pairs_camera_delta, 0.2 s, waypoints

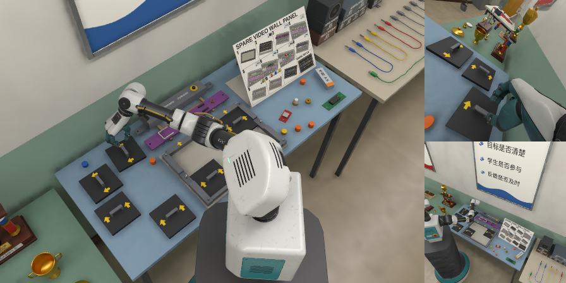R -360 -5 1541, 1 56 83, -82 48 -32, 26, tips 15 26 124, 24 67 125, 7 68 125, -10 40 66, -21 39 59. Base. Camera 1367, -1 -57 -82

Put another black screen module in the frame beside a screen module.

position x=+0 y=+5 z=+8 rotation rx=+0.0 ry=+0.0 rz=+0.1 grip=-1 thumb thumb_x=+0 thumb_y=-1 thumb_z=+0 index index_x=+0 index_y=+0 index_z=+1 middle middle_x=+0 middle_y=+1 middle_z=+0 ring ring_x=+0 ring_y=+0 ring_z=-1 little little_x=+0 little_y=+0 little_z=+0 | base forward=+0 left=+0 turn_left=+0.0
